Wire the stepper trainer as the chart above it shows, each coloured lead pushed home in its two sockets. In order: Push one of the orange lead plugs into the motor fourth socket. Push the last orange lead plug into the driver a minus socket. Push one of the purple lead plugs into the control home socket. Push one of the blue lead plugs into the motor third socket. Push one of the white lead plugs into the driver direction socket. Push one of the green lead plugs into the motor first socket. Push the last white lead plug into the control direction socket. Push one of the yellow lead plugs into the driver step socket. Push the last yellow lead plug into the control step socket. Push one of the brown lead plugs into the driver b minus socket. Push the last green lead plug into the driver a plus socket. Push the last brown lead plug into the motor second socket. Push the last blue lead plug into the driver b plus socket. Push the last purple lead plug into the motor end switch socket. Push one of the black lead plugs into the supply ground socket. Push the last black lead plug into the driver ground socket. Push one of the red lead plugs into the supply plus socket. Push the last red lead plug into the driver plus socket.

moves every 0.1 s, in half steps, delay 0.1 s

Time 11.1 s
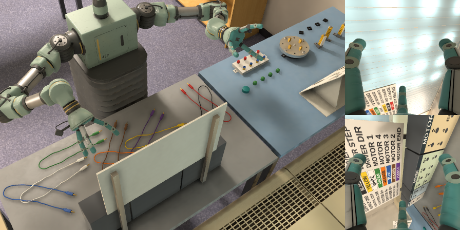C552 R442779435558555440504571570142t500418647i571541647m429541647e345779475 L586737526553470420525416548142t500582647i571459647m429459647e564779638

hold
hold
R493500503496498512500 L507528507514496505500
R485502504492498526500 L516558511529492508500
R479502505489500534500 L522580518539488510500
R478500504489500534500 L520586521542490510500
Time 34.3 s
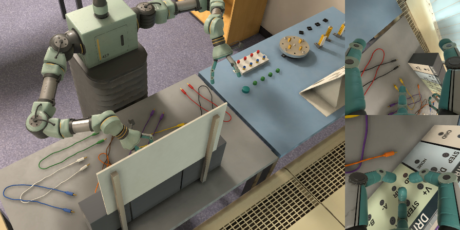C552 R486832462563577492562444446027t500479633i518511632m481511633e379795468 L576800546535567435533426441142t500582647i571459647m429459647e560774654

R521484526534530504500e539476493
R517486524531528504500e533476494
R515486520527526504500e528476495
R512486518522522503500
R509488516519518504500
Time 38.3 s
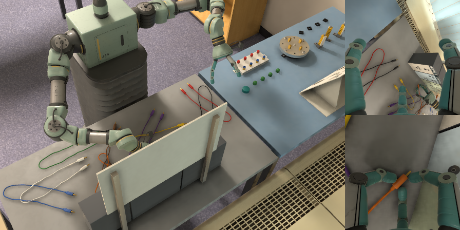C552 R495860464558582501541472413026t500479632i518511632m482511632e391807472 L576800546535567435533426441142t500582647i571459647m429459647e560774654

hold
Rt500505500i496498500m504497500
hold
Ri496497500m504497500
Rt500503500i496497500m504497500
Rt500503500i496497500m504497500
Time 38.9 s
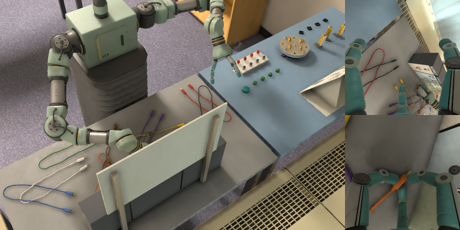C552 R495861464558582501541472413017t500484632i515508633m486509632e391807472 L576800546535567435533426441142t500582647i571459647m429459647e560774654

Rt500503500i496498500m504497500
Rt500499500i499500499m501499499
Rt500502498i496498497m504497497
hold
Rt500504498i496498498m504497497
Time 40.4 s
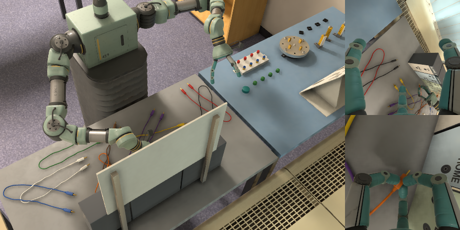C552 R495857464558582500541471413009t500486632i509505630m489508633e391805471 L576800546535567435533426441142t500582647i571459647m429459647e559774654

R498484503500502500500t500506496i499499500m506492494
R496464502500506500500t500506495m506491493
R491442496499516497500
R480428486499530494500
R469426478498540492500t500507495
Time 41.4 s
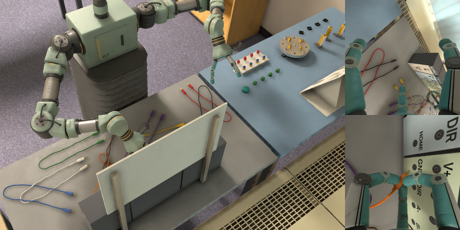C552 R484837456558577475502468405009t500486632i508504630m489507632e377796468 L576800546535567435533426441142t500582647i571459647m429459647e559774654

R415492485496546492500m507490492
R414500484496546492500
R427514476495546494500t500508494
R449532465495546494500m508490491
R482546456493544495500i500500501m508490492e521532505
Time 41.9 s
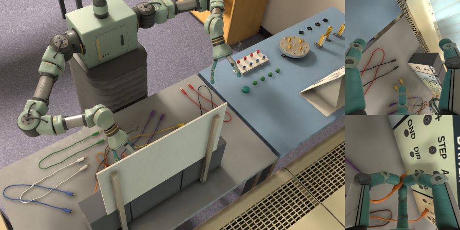C552 R466837451550573453467466412009t500486632i508504631m489507632e367798471 L575800546535567435533426441142t500582647i571459647m429459647e560774654

R510554451493540495500m507490492
R526546452495530497500
R530532457497518498500m508490492
R522516469t500509493i500499501m509489491
R511504484t500510492i498499500m510489489
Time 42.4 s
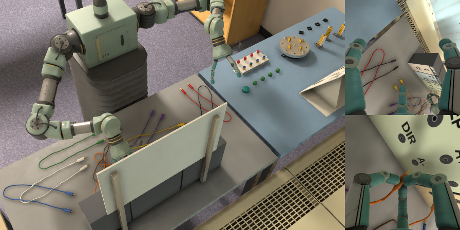C552 R469847440539570440446465424009t500486632i508505631m489507632e376805471 L576800546535568435533426441142t500582647i571459647m429459647e560774654

R502500494t500508494i500500501m507491492
Rt500507495
hold
Rt500508494
R498496499
R499496497
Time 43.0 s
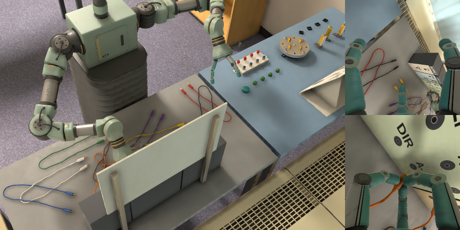C552 R470848438539570440446464424009t500486632i508505631m489507632e376805471 L576800546535567435533426441142t500582647i571459647m429459647e560774654

R502494494
R505494493
R503494492
R502496494
R502496494
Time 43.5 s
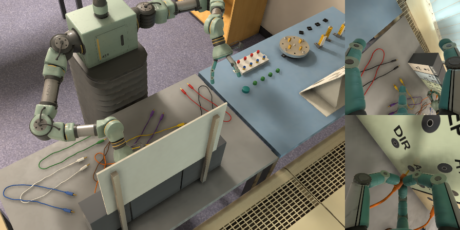C552 R471847437539570440446464424009t500486632i508505631m489507632e377805471 L576800546535567435533426441142t500582647i571459647m429459647e560774654

R503496495
R503498495
R502498494
R501498496498500499500
hold
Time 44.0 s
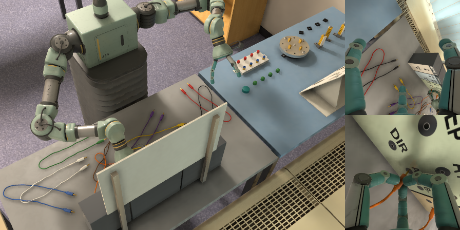C552 R472847436539570440446464424009t500486632i508505631m489507632e378805471 L576800546535567435533426441142t500582647i571459647m429459647e560774654

hold
hold
R498498499495500497500t500509493i499498500m509489490
R501500496490500493500t500510493i498498500m510489490
R502498497484500489500
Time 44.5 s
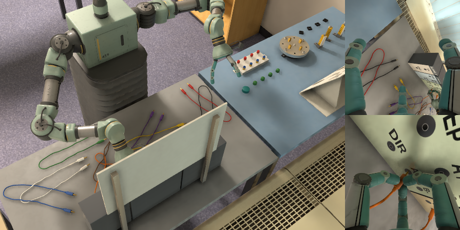C552 R472847435540568438445463425009t500486632i509505631m489507632e378805471 L576800546535567435533426441142t500582647i571459647m429459647e560774654

R503498495480498484500
R503496495478498482500t500511492i497497499m512488488e486544520
R503496492475498483500t500510492i499499499m510489489e486556527
R503496492479500485500i500499500e491554528
R503496492482500488500i498498499m511488489e497542522
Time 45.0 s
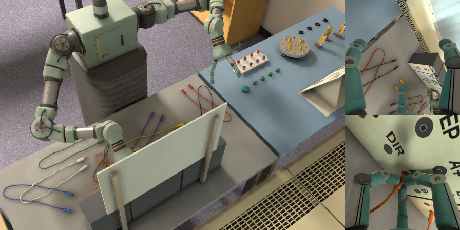C552 R473847434548551429441458431009t500486631i508504632m488507632e375815476 L575800546535567435533426441142t500582647i571459647m429459647e560774654

R505496489488500492500t499512491i496497497m513487487e501528516
R506494487i495496496m515486486e506520509
R507494486m514487486e510516507
R507496486i495497497e511514505
hold
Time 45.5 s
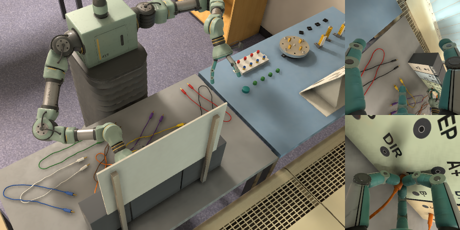C552 R474847432549546426440457433008t500486631i508504631m488506632e375820478 L575800546535567435533426441142t500582647i571459647m429459647e560774653

hold
hold
hold
R501496496t500507496i498499499m508493494
R496498502t500500501i500499500m501500500e499512509
R495498504t500498500i501501500m499501500e498518513
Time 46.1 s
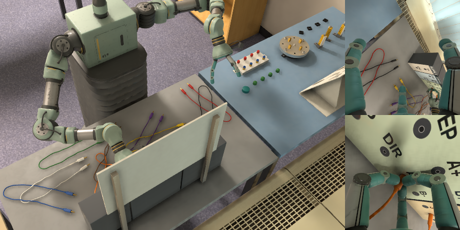C552 R474847432550546426440457433008t500485631i508504631m488507632e375822479 L576800546535567435533426441142t500582647i571459647m429459647e560774653

R495498507t500497500i503502500m497501500e498520513
R494496508t500496500i504502500m497501500
R490492515t500500499i501500500m500499500
R478480528t500496500i508505501m496502500
R467468545500498500500
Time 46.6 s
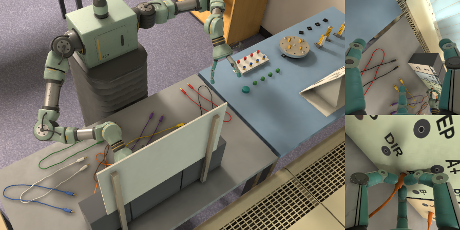C552 R473846434549546426440457433015t500482631i511505631m485508632e374824481 L576800546535567435533426441142t500582647i571459647m429459647e560774654

R461456553502490511500t500497501i507505501
R462452552506482523500t500499501m498501501e472454478
R469454552509476533500m499501501
R480460557511472534500
R493470563511470534500 L497498501
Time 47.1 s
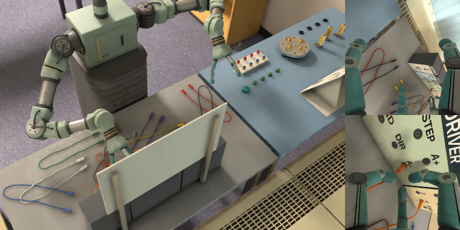C552 R466838445550555433454452425026t500479632i518510632m481510633e368818479 L576800546535567435533426441142t500582647i571459647m429459647e560774654

R503478566510468531500
R512488567508466530500
R517492567510464528500
R521498565509464526500
R522498564509464526500
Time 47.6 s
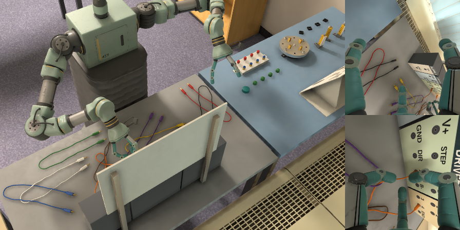C552 R468835460550571451486450414027t500479632i519511632m481511633e371810474 L575800546535567435533426441142t500582647i571459647m429459647e560774654

R522500564509462523500
R523500565509462523500
R523502562508460520500
R523502562509460518500
R521502561509460516500
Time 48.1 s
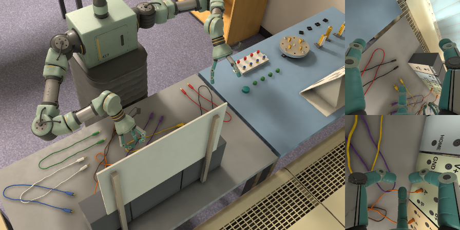C552 R473836475548582470521456413027t500479632i519511632m481511633e380805471 L576800546535567435533426441142t500582647i571459647m429459647e560774654

R521502561509460516500
R522502559509458516500
R522500559508458513500
R522500559509456511500
R521502561509456508500
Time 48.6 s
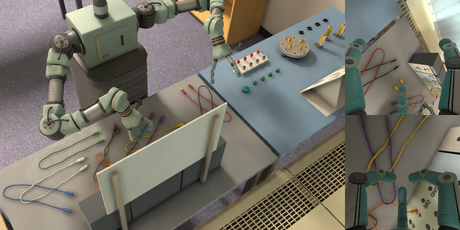C552 R479837490544589492555466424027t500479632i519511632m481511633e390802470 L576800546535567435533426441142t500582647i571459647m429459647e560774654

R520502560510456507500
R521502558510456507500
R521502558509456504500
R522502559509456504500
R521502558511456502500
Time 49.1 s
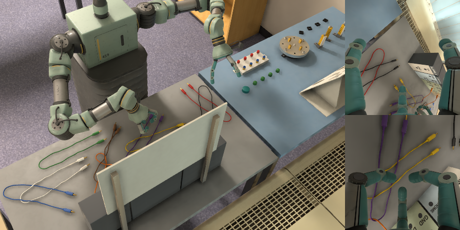C552 R484838503539591511578474443027t500479632i519511632m481511633e397802471 L576800546535567435533426441142t500582647i571459647m429459647e560774654

R522502556510458500500
R522502556511458498500e544524518
R521504558511456498500e544528521
R519506557511456498500
R520508555511456495500
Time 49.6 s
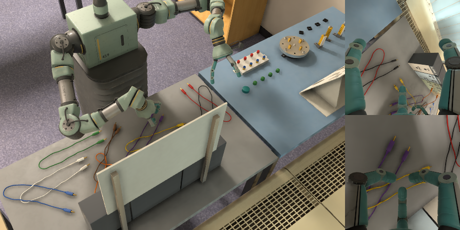C552 R489839516532590531593478470027t500479632i519511632m481511633e406806474 L576800546535567435533426441142t500582647i571459647m429459647e560774654

R520514555512458494500
R518522551513458492500
R513534541514458490500
R509546526514460490500
R503552514510470492500
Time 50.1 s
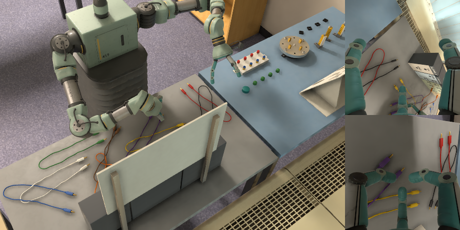C552 R493845528523584549597474499027t500479632i519511632m481511633e414813479 L576800546535567435533426441142t500582647i571459647m429459647e560774654

R499550504506482495500e503544527
R499532502e501532520
R497514501
hold
hold
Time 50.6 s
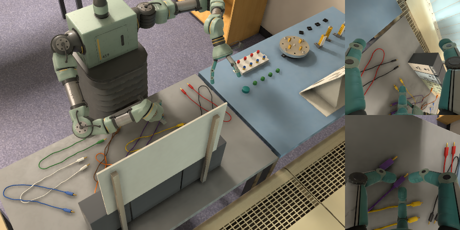C552 R494853529520582555595471509027t500479632i519511632m481511633e415822484 L576800546535567435533426441142t500582647i571459647m429459647e560774654

R497498501
R499500502
R510506500
R521516498
R526526498
R520534499497500501500
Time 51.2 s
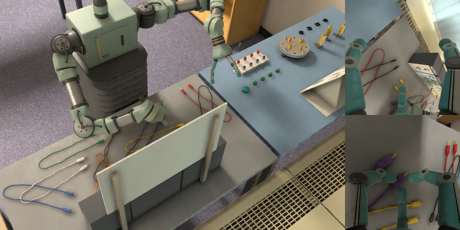C552 R496855529520582554595471509027t500479632i519511632m481511633e416822485 L576800546535567435533426441142t500582647i571459647m429459647e560774654

R512532501
R503524499
R499514502
R497504501
hold
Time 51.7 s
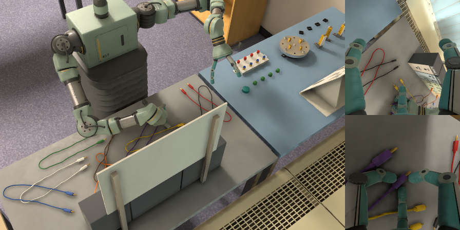C552 R499860528519582554595472509026t500479632i519511632m482511633e418825488 L575800546535567435533426441142t500582647i571459647m429459647e560774654

hold
Rt500504501i497498501m504498500
Rt500505501i496498501m504497500
R497502501t500505500i496498500m504497500
Rt500504500i495497500m504497500
Rt500504500i495497500m504497500
